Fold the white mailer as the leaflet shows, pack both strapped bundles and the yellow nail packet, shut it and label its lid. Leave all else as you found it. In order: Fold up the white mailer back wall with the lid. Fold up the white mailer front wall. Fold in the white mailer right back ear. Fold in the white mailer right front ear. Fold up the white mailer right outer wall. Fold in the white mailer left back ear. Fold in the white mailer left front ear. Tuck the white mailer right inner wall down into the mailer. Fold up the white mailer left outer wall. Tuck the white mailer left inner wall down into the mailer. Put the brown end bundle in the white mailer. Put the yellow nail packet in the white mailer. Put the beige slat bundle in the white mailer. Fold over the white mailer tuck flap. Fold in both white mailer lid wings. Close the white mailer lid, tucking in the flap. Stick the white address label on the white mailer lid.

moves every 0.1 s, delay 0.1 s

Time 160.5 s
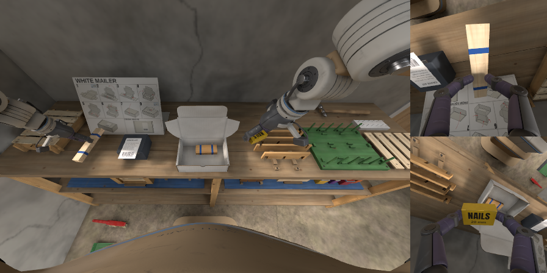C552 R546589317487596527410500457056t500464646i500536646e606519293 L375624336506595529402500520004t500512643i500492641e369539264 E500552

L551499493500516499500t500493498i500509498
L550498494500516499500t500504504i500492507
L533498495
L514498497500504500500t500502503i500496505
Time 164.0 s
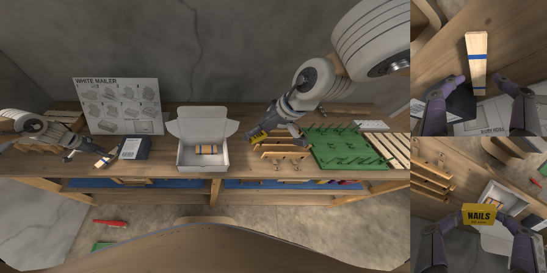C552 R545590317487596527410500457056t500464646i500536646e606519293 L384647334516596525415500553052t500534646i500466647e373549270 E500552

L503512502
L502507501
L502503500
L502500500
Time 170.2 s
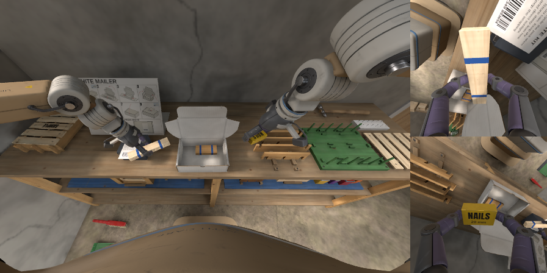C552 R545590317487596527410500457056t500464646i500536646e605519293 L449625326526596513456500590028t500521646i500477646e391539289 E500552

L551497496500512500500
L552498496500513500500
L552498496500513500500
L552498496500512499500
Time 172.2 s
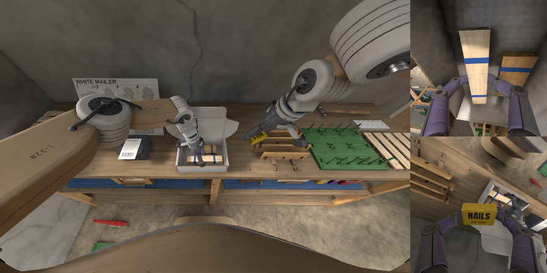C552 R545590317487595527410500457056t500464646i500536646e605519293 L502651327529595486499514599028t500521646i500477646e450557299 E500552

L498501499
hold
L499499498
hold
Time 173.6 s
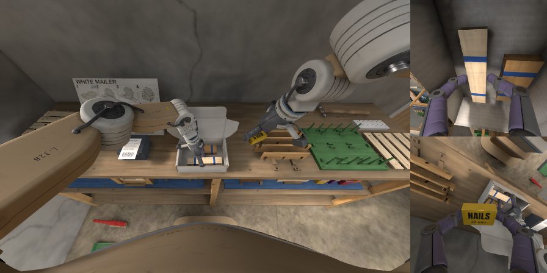C552 R545590317487595527410500457056t500464646i500536646e605519293 L502652327529595487498514599036t500525645i500472647e450558299 E500552

hold
Lt500504501
hold
L499498498
L499494498
L499489498
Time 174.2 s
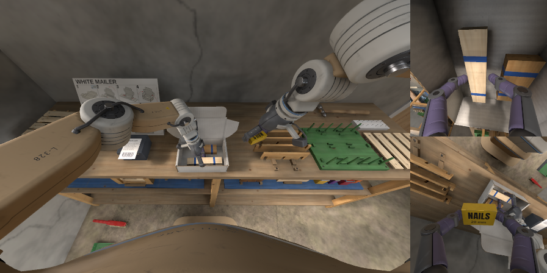C552 R545590317487595527410500457056t500464646i500536646e605519293 L502652327529595488498514599038t500527646i500472646e450558299 E500552

L498479498501500500500
L498470497502500500500t500499500i500500501
L498464495504500500500
L497460494505499500500i500500501e477473507
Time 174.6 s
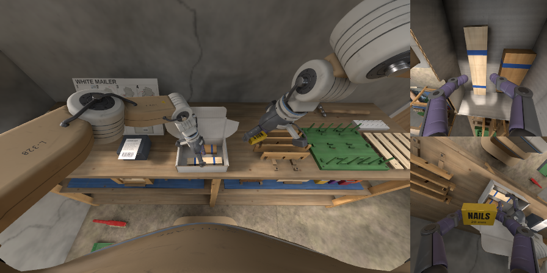C552 R545590317487595527410500457056t500464646i500536646e605519293 L502645327529595489498512599041t500529646i500472646e445553301 E500552

L493465495506496499500e473476505
R498499499 L489471496507492497500
R494502500500502500500e494497502 L485480496508486494500
R488509502500504500500e486496505 L481489496509480492500
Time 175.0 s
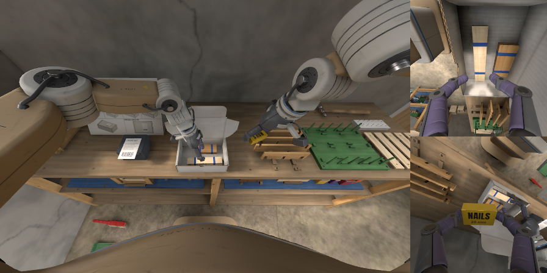C552 R545590317487595527410500457056t500464646i500536646e605518293 L500631326531595500492503600040t500529646i500472647e433543303 E500552

R478517506500506500500e474493509 L478497496509477491500
R470525509500509500500e461492512 L478501495509476491500
R465531512500512500500e450495513 L479502494510476490500
R462534514501513500500e447507514 L481503493511475490500
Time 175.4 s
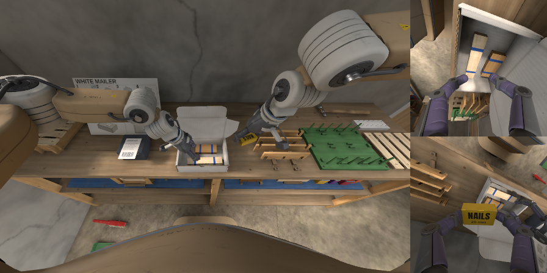C552 R536599321490596527406500467056t500464646i500536646e589515297 L491629325539589526458492590040t500529646i500472647e411549299 E500552

R462534513501513500500e448519513 L483503493512476490500
R463534513501513500500 L485503492513476491500
R463535513500512501500 L484503492511475492500
R465534513500511501500 L484502493508475493500
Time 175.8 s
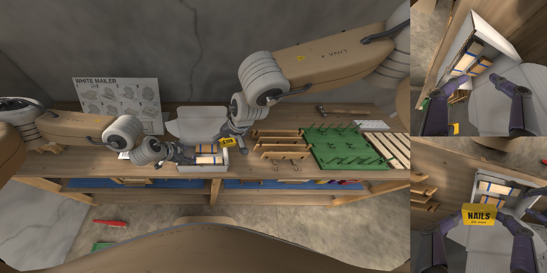C552 R523611326496596529402501483056t500464646i500536646e574521301 L485630324538578550432487572040t500529646i500472647e405556295 E500552

R471533514501510501500 L484501496504475493500
R478532514501508501500 L485499497501475494500
R488526512 L488498498499479495500
R495519510501502500500 L493497499497484495500e533500510
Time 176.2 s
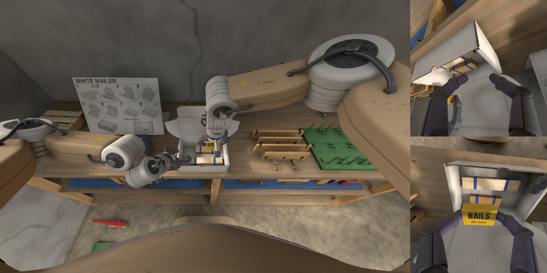C552 R511625332499596529400500497056t500464646i500536646e558533301 L478631322525571565410491543040t500529646i500472647e406568291 E500552

R499516508 L494497500496486496500e545454531
R499517509 L490496503497486498500e547438533
R500521510500500501500 L487497504497487500500e536453519
R500523509 L490497502497490500500e520472509
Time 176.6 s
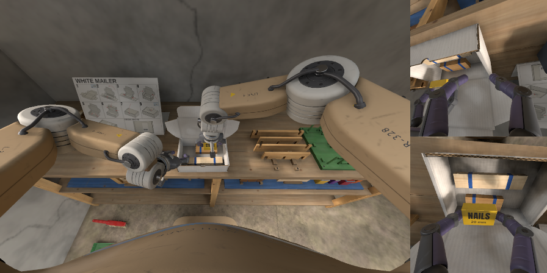C552 R509635337500596529400501499056t500464646i500536646e552542300 L474630322515573567402500522040t500529646i500472647e424555300 E500552

R500523506e495526497
R500519504e498524496
R501516503
R501511501 L501498498500500501500
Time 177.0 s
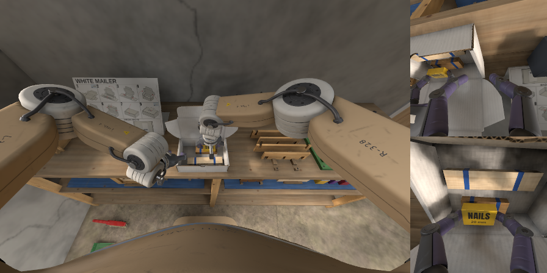C552 R509644340500596529400500499056t500464646i500536646e550551298 L472630323511574566401501516040t500529646i500472647e426552301 E500552

R501508500
R501504499
hold
hold
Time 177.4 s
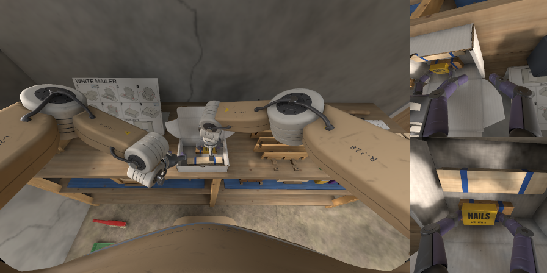C552 R509648341500596529400500499056t500464646i500536646e550553298 L472630323511574566401500516040t500529646i500472647e426552301 E500552

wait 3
R502499498 L501498497
R503499498
hold
hold
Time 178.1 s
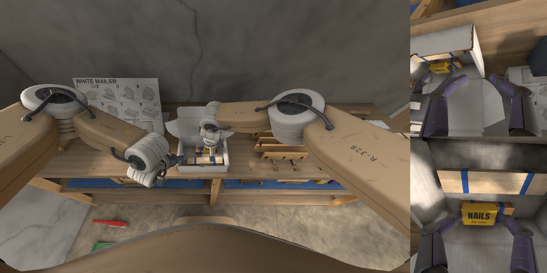C552 R509648341499596529400500499056t500464646i500536646e550553298 L472630323511574566401500516040t500529646i500472647e427552301 E500552

hold
Rt500503500i500494500 Lt500495500i500506500
Rt500501500i500499500
Rt500498500i500502500 Lt500495500i500506500
Rt500496500i500504500 Lt500495500i500506500
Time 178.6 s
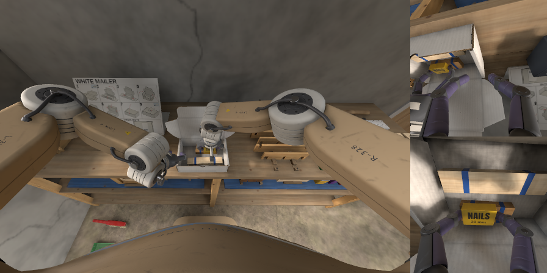C552 R509648341499596529400500499057t500463646i500537646e550553298 L472630323511574566401500516031t500524646i500477647e427552301 E500552

Rt500492500i500507500 Lt500495500
Ri500507500 Lt500496499i500506498
Rt500496500 Lt500498500i500502500
hold
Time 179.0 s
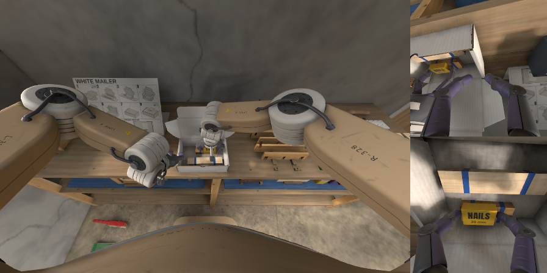C552 R509648341499596529400500499071t500456646i500543646e550553298 L472630323511574566401500516020t500519646i500483646e427552301 E500552

Ri500500501
Ri500499500
R501498499
hold
R501496499
R501491498
R501485498
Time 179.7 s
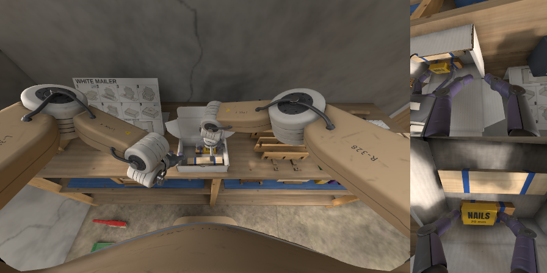C552 R509647341499596529400500498072t500456646i500544646e551552298 L472630323511574566401500516020t500519646i500482647e427552301 E500552

R501477496
R501471494
R503465491501499500500
R506464490502496501500
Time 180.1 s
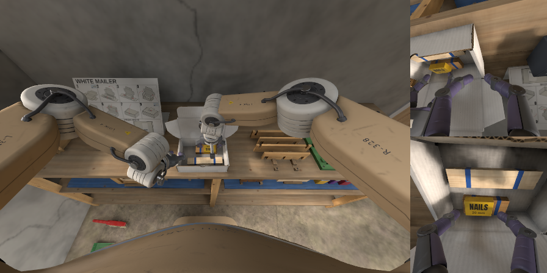C552 R509639340499596530400500498072t500456646i500544646e553547300 L472630323511574566401500516020t500519646i500482647e427552301 E500552

R511465490505491502500
R518468492508487503500e539474506 L501498497
R524472495512482504500
R527475497513479505500
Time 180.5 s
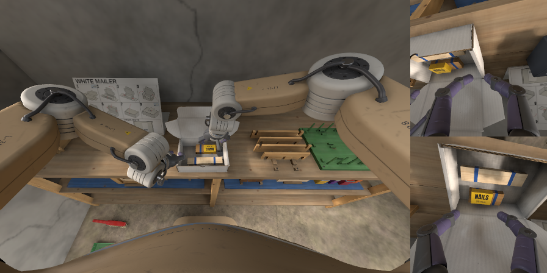C552 R513626337493593536401498487072t500456646i500544646e565537303 L472630323511574566401500516020t500519646i500482647e427552301 E500552

R528477498514477506500
R529477498514477506500
R528477498514477506500
R528476498515476506500
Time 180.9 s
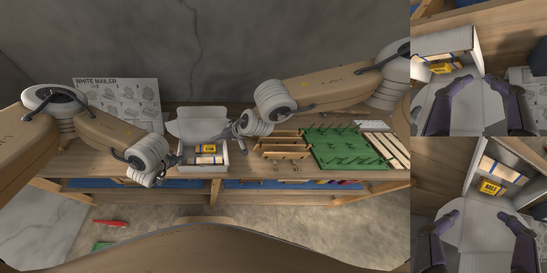C552 R525614337470582549412496453072t500456646i500544646e598531298 L472630323511574566401500516020t500519646i500482647e427552301 E500552

R528477499515477506500
R528477499515477506500
R527478500515477506500
R523480500514480505500
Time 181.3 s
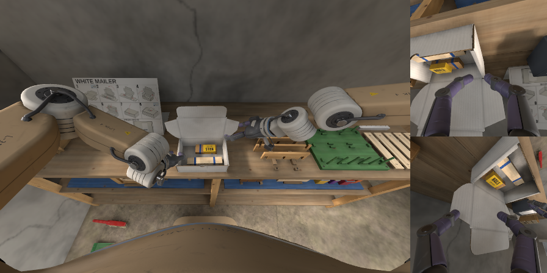C552 R535605337448568552431502427072t500456646i500544646e624536283 L471630323511574566401500516020t500519646i500482647e426552302 E500552

R516485500510486503500
R509490500506491502500
R503495500503496501500
hold
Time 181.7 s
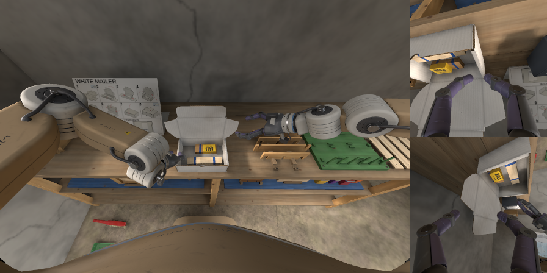C552 R541600337436559549445509417072t500456646i500544646e630537276 L471630323511574566401500516020t500519646i500482647e426552302 E500552

hold
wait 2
L499499498
R497499499 L498499498
hold
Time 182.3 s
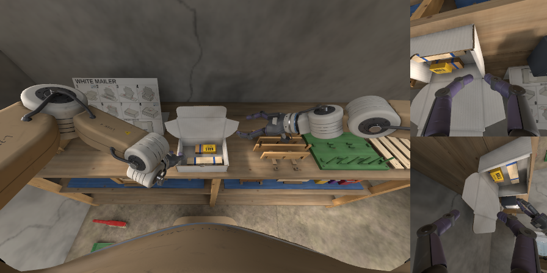C552 R542600337436559549445510417072t500456646i500544646e631538275 L471630323511574566401500516020t500519646i500482647e426552302 E500552

hold
hold
R490490504504497500500t500508500i500491500e493494508
R481481510507494499500t500512500i500488500 L500499498e504495500
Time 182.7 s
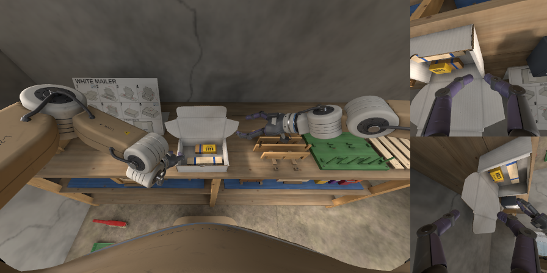C552 R541600337435559549446510417071t500456646i500543646e630537276 L471630323511574566401500516020t500519646i500482647e426552302 E500552

R470472516510491498500t500512500i500488500 L500500497e507491502
R464467519511491499500t500512500i500488500 L500500497500499500500
R460465520510492499500t500512500i500488500 L500500498
R462470518507494499500t500512500i500488500 L500502498e497506499
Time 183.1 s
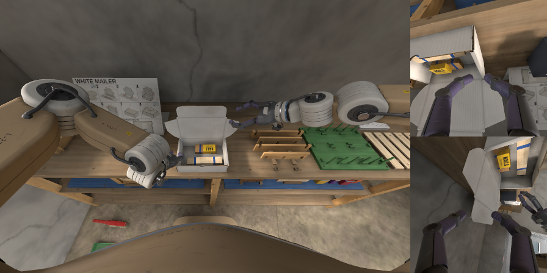C552 R530590343431553549455521413046t500469646i500531646e624533282 L471630323510574566401500515020t500519646i500482647e428550302 E500552

R466480514505496500500t500502500i500498500 L500505498e494509498
R470492509504497500500t500505498i500493498 L500509498
R477507504t500502500i500499500 L500514498
R481516501t500506499i500494499 L500517498
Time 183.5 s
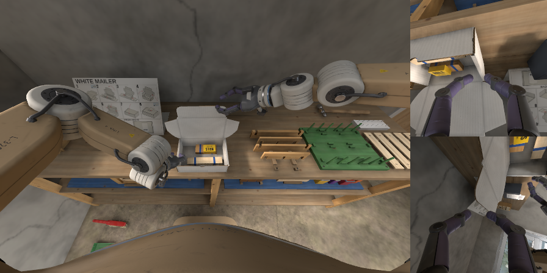C552 R517582350428550548461528412028t500478646i500522646e614530290 L472633323510574566401500515020t500519646i500482647e428553301 E500552

R484520499t500505499i500494499 L499517498
R485520498t500501500i500500501 L499516498
R488516498t500503499i500496499 L500512497
R492510498t500498501i500502501 L500507497
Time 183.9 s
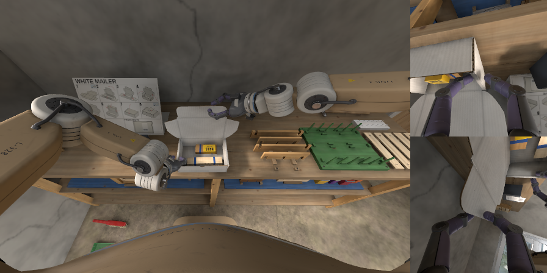C552 R509591350428550548462528412017t500484645i500517646e607536295 L472642323510574566401500515020t500519646i500482647e425558300 E500552

R497504499t500498501i500501501
L500499498
hold
hold
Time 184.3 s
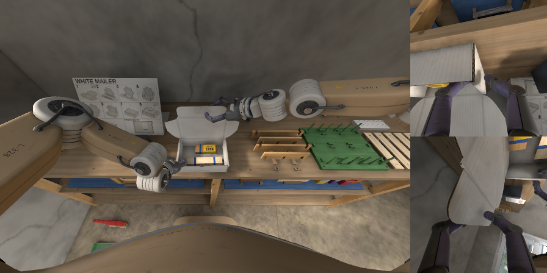C552 R508593350428550548461529412019t500482646i500518646e607537295 L472643323510574566401500515020t500519646i500482647e424559300 E500552

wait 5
Rt500505500i500495500 Lt500495500i500506500
hold
Rt500505500i500495500 Lt500495500i500506500
Rt500505500i500495500 Lt500495500i500506499
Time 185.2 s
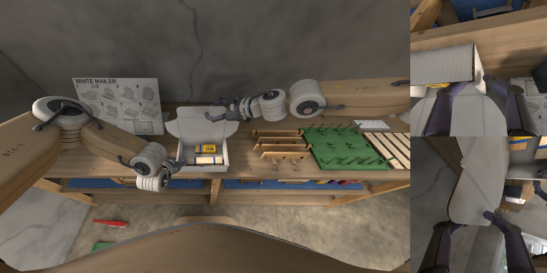C552 R508593350428550548461529412013t500485646i500515647e607537295 L472643323510574566401500515013t500515646i500486647e424558300 E500552

Rt500505500i500495500 Lt500495500i500506499
Rt500505500i500495500 Lt500499500i500503499
Rt500501500i500494500 Lt500489495i500518492
Rt500510495i500484492 Lt500479488i500532481
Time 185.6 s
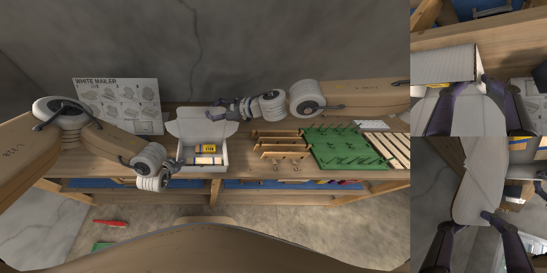C552 R508593350428550548461529412004t500490646i500511647e607537295 L472643323510574566401500515007t500512647i500489647e424558300 E500552

Rt500520488i500470481 Lt500472482i500540471
Rt500528482i500461471 Lt500473483i500539472
R500498499 Lt500473484i500539472
hold
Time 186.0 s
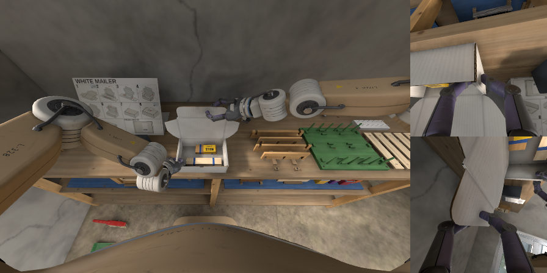C552 R508593350428550547462528412000t500492645i500508646e607537295 L472643323510574566401500515003t500510645i500491646e424558300 E500552

Rt500526484
hold
hold
L500499498
hold
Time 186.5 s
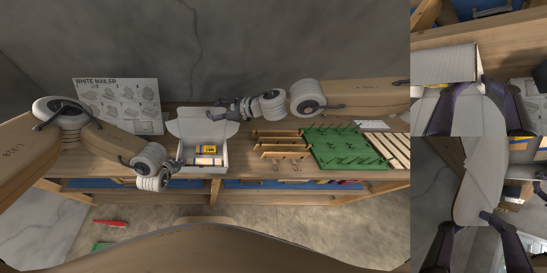C552 R508593350428550547462528412000t500493645i500508646e607537295 L472643323510574566401500515003t500510645i500491646e424558300 E500552

L500500498
R500499498502500500500 L501500498
R500499495504499499500 L500501498
R500500492507497497500 L500502498
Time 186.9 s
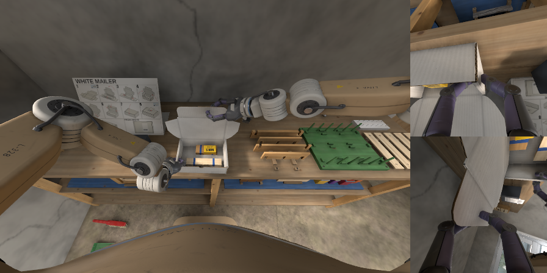C552 R508593349427550547463530412000t500493645i500508646e607537295 L472644323510574566401500515003t500510645i500491646e424558300 E500552

R499501488510495495500 L500502498
R500502485513493493500e502499499
R500503482515492492500e504499498
R500504481516491492500e505502498
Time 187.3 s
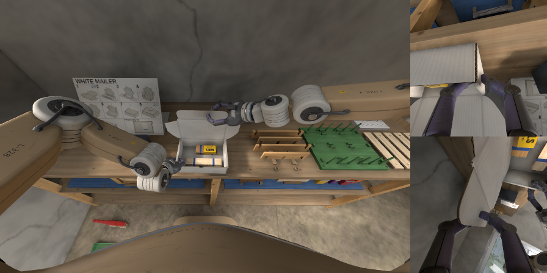C552 R508593345427548548473545415000t500493645i500508646e608537295 L472644323510574566401500515003t500510645i500491646e424558300 E500552

R500505480516491492500
R500506482516491492500
R501507485517492492500
R501508489518492493500
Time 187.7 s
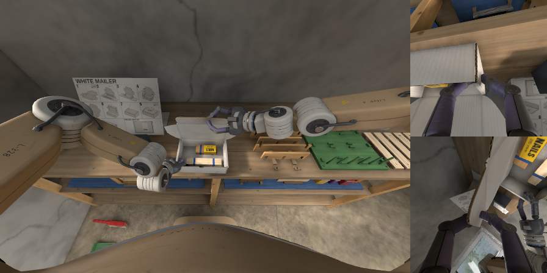C552 R508595338425545549489565424000t500493644i500507646e610538294 L472644323510574566401500515003t500510645i500491646e424558300 E500552

R501509492518492494500
R502510496518493494500
R502512499519493493500
R502513501519493493500e497516500
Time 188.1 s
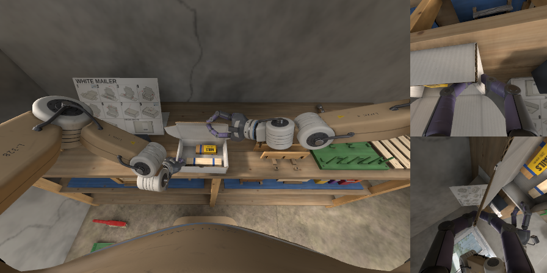C552 R508596336423537551501582443000t500493644i500507645e612544293 L472644324510574566401500515003t500510645i500491646e424558301 E500552

R502514503518494493500
R501513504518494493500
R501513504518494493500e500523496
R502512504519495493500
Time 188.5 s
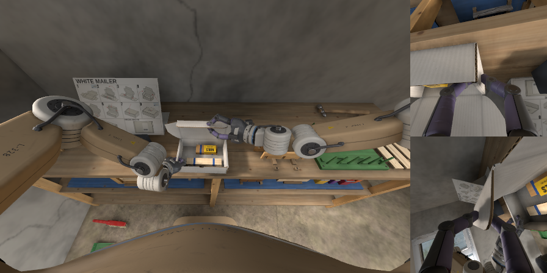C552 R508600337421531553513593466000t500494644i500507646e612549292 L472644324510574566401500515003t500510645i500491646e424558301 E500552

R502512505519495493500t500523486
R501511505519495493500
R501511505517496493500
R501510504515497494500
